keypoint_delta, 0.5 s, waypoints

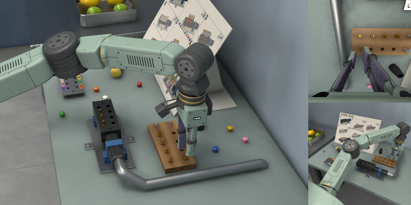R 88 844 957, -1 100 1, -25 -1 97, 18. Camera 905, 0 60 80, 100 0 0

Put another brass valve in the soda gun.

R500519500501499499501499499
